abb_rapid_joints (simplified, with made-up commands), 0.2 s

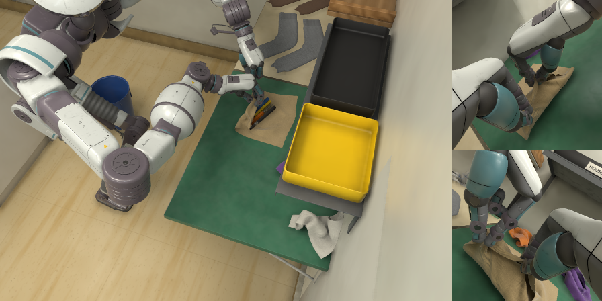R joints 126 31 -100 124 19 -70 90, 720 106 880, 43 17 -88, 82 33 47, 0, tips 20 52 153, 28 66 156, 6 61 155. L joints 130 68 -94 124 75 -47 24, 683 187 890, 9 -8 -99, -78 62 -12, 0, tips 18 -49 153, 25 -66 155, 9 -55 79. Torso joints 284. Base. Camera 931 -805 1918, -19 53 -83, 95 32 -1
T_ROB_R: MoveAbsJ [126.2,31.0,-99.6,124.0,18.8,-70.2,89.6], v10, fine, tool0;
T_ROB_R: g_MoveTo 0.0;
T_ROB_R: Set_thumb [20.0,52.4,153.3];
T_ROB_R: Set_index [27.9,65.8,155.7];
T_ROB_R: Set_middle [5.6,60.8,154.6];
T_ROB_L: MoveAbsJ [129.6,67.9,-93.6,124.1,74.9,-47.4,24.2], v10, fine, tool0;
T_ROB_L: g_MoveTo 0.0;
T_ROB_L: Set_thumb [17.8,-49.2,153.3];
T_ROB_L: Set_index [24.9,-65.5,155.4];
T_ROB_L: Set_middle [8.7,-55.5,78.8];
Set_torso [284.0];
Set_base [0.0,0.0,0.0];

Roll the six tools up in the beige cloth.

T_ROB_R: MoveAbsJ [129.2,30.5,-98.7,119.4,33.2,-65.7,82.4], v100, fine, tool0;
T_ROB_R: Set_thumb [24.7,77.5,142.9];
T_ROB_R: Set_index [28.9,45.5,147.8];
T_ROB_R: Set_middle [6.6,52.7,150.2];
T_ROB_L: MoveAbsJ [128.3,68.5,-93.5,122.5,76.7,-43.1,18.2], v80, fine, tool0;
T_ROB_L: Set_thumb [24.2,-73.4,144.0];
T_ROB_L: Set_index [30.0,-39.9,144.6];
T_ROB_L: Set_middle [8.7,-55.5,78.7];
Set_base [0.2,0.1,0.0];
